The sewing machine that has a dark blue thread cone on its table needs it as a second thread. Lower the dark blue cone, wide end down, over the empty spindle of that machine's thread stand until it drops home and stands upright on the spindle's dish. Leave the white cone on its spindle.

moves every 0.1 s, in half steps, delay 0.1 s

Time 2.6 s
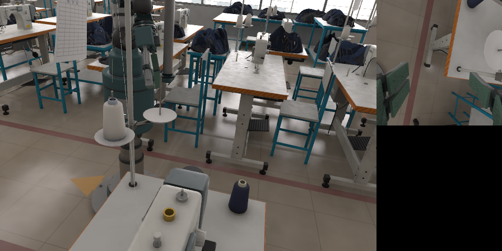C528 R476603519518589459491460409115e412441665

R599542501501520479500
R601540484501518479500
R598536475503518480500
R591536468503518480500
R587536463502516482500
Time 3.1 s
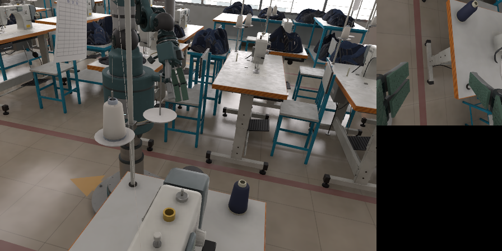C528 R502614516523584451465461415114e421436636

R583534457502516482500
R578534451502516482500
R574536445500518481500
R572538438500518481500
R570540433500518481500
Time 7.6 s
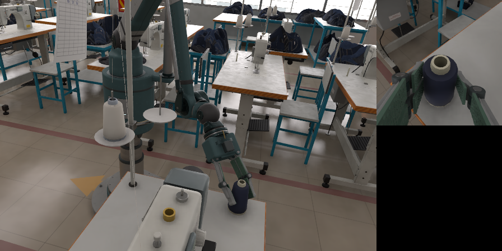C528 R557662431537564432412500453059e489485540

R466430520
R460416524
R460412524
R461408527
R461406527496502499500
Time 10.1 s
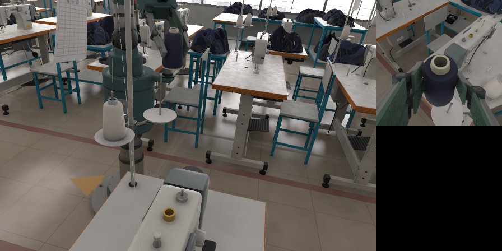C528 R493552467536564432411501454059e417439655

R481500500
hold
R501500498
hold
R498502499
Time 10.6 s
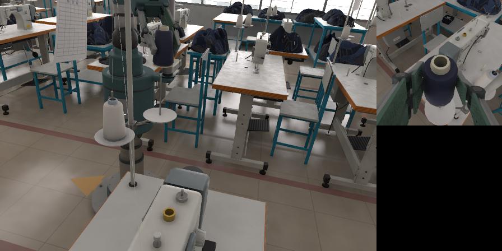C528 R488552468534564431411500455059e417439659

R497508497
R495516496
R495520496
R494522498
R496522499
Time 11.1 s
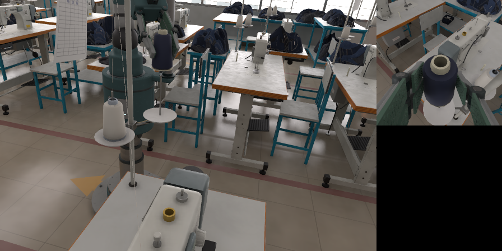C528 R487555467535563431411500455059e418439656

R498522499
R500520500
R500520500
R500522500
R500526500
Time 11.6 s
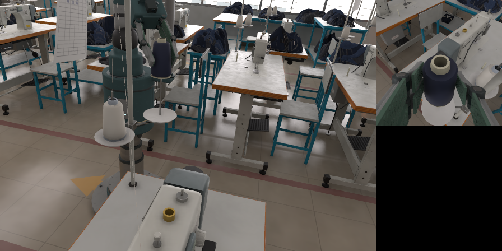C528 R487561467534563431411500455059e419438652

R500540500
R500556500
R500568500
R499574502504500501500
R499576502
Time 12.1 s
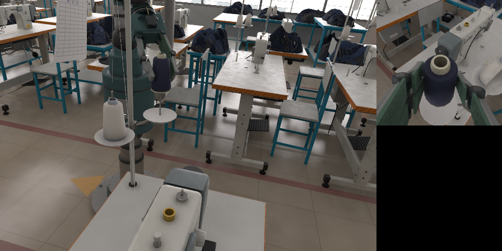C528 R487574467535562430411500455059e423437642

R500574500
R500562500
R500550500
R499534502
R500522500
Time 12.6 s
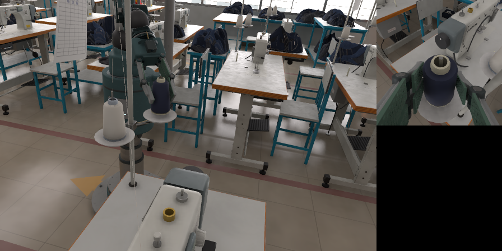C528 R487593467535563430411500455059e429436622

R499508502
hold
hold
hold
R500500500500500500534
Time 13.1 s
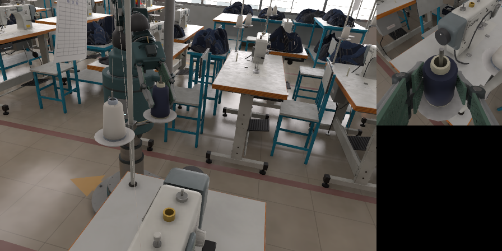C528 R487596467534564431411500455059e429436619

hold
hold
hold
hold
hold
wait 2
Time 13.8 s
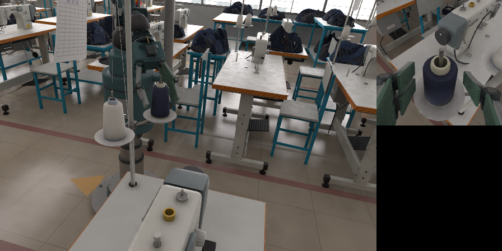C528 R487596467534564431411500455093e429436619

R496496505
R493486514
R485472531
R477460543
R472454552
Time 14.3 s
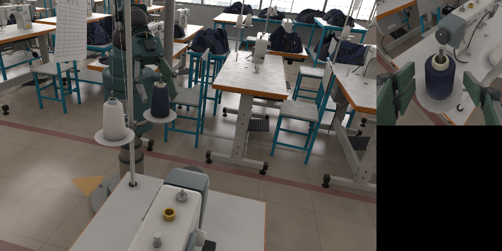C528 R484591472534564432411500455093e427436627

R471452553
R473450554
R474454550
R479462541
R484472528
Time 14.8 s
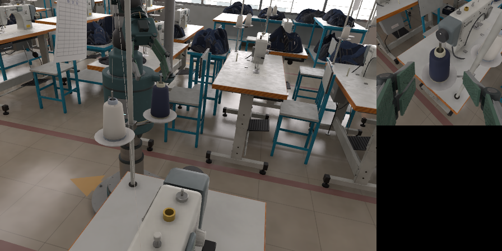C528 R477578486534565432411500455093e418439659

R490482518
hold
hold
hold
hold
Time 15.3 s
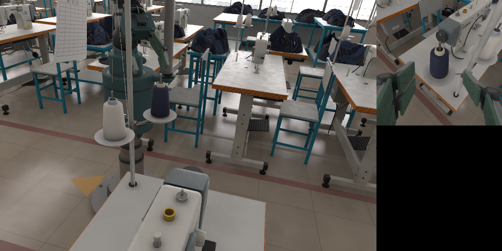C528 R475575489534564431411500455093e416442669

hold
hold
hold
hold
hold
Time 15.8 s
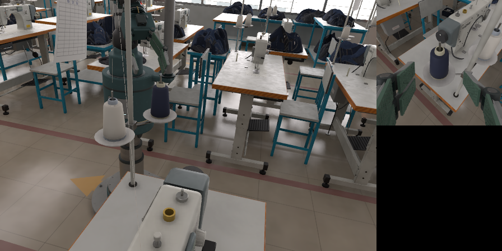C528 R475575489534564431411500455093e416442669

hold
hold
hold
hold
hold
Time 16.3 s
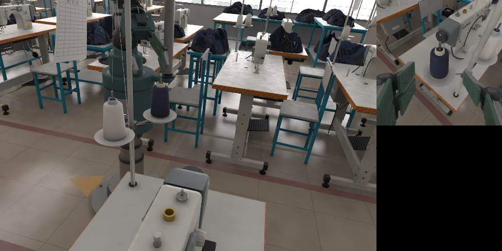C528 R475575489534564431411500455093e416442669

done
